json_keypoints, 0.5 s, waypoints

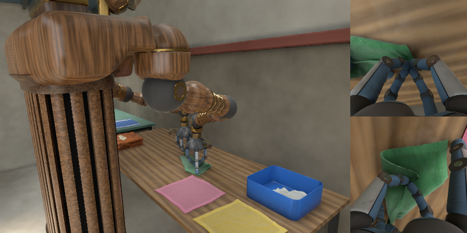R 661 230 23, -3 2 -100, -74 67 3, 0, tips 0 -12 175, 128 0 172, 0 7 171, -129 0 171. L 723 400 54, 0 0 -100, -42 91 0, 3, tips 0 15 175, 9 2 172, -1 -8 172, -13 -1 175. Base. Camera -314 -770 649, 62 76 -22, 77 -64 -4
{"right": {"points": [664.1, 227.4, 142.5, 668.5, 222.9, 22.3, 653.7, 236.3, 22.9], "thumb": [0.0, -12.5, 174.6], "index": [127.7, -0.2, 171.7], "middle": [0.0, 6.9, 171.0], "ring": [-129.4, 0.0, 170.8]}, "left": {"points": [722.6, 400.6, 173.5, 717.9, 410.8, 53.5, 727.6, 389.6, 53.5], "thumb": [0.0, 14.6, 175.5], "index": [9.1, 1.9, 172.1], "middle": [-1.1, -8.4, 172.2], "ring": [-13.2, -1.2, 174.9]}, "base": [0.0, 0.0, 0.000]}

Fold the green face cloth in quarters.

{"right": {"points": [665.7, 225.7, 143.0, 671.3, 221.0, 22.8, 656.5, 234.5, 23.3], "thumb": [0.0, 0.5, 167.6], "index": [118.5, -0.3, 176.2], "middle": [0.0, -8.1, 162.0], "ring": [-128.6, 0.0, 170.7]}, "left": {"points": [722.1, 400.3, 173.9, 718.4, 408.8, 53.9, 726.9, 390.7, 54.0], "thumb": [0.0, 3.4, 168.1], "index": [-5.2, -0.1, 162.5], "middle": [0.3, 6.1, 162.9], "ring": [5.5, -0.2, 162.5]}, "base": [0.0, -0.6, 0.000]}
